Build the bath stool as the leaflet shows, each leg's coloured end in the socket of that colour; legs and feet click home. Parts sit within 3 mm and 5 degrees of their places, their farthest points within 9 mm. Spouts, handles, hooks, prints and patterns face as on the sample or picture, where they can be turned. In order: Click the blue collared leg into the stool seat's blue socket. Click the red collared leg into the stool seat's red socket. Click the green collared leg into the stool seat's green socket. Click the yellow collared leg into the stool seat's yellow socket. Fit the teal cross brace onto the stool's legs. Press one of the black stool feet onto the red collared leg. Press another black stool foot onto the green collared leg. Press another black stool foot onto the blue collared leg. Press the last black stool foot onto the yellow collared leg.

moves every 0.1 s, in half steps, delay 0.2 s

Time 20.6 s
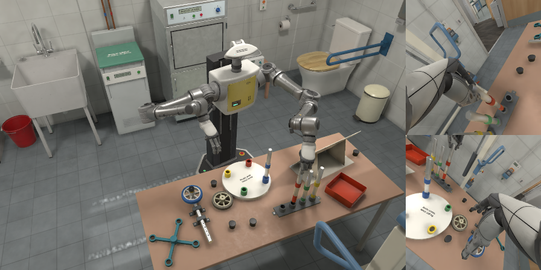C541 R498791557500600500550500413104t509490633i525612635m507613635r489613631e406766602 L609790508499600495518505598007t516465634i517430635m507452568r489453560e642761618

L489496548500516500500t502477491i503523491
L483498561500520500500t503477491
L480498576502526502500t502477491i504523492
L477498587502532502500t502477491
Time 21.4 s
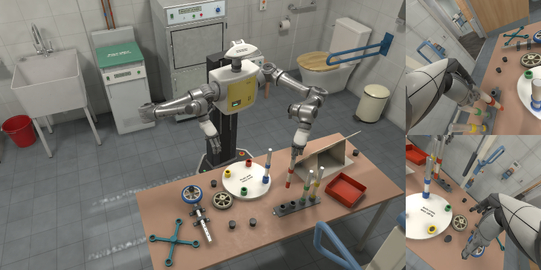C541 R498791557500600501550500413104t509490633i525612635m507613635r489613631e406766602 L602787533498600495548506588006t516464634i517431635m507451568r489453560e660765631

L454498605502540502500t502477491
L449498601502540502500t502477491
L440498595502540502500t502477491
L433498590502540502500t502477492
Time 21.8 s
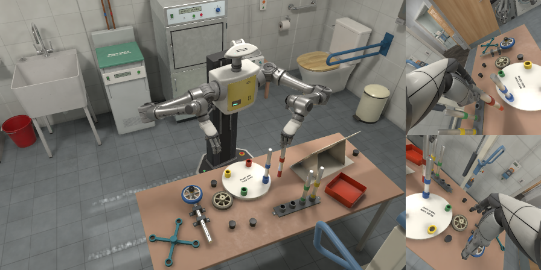C541 R498791557500600500550500413104t509490633i525612635m507613635r489613631e406766602 L593787554497600495570506571006t516464634i517431635m507451568r489453560e666768638

L424498583502540502500t502477492
L419500576504540501500t502477492
L420498567502538500500t502477491
L422498559502534500500t502477491
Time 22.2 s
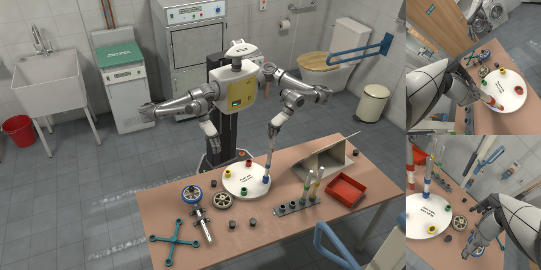C541 R498791557500600500550500413104t509490633i525612635m507613635r489613631e406766602 L579787572496600497587505549006t516464634i517431635m507451568r489453560e665770636

L429502548502530502500t502477491
L437508538502526502500t502478491
L450514532500522502500t502478491
L462514526500516502500t502478492
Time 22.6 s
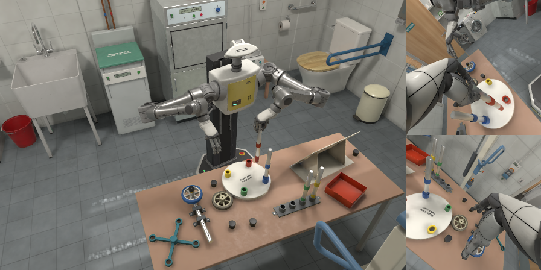C541 R498791557500600500550500413104t509490633i525612635m507613635r489613631e406766602 L563788582495600499596505528006t516464634i517431635m507451568r489453560e659770630

L475512518500510502500t502478492
L484508513500506500500t502478492
L493504507t502478492
Lt502477492
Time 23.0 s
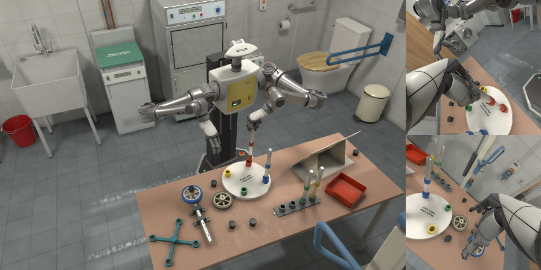C541 R498791557500600500550500413104t509490633i525612635m507613635r489613631e406766602 L556791586495600499598505518006t516464634i517431635m507451568r489453560e656772628

Lt502477492
Lt502477492
Lt502477491
L501502504t502477491
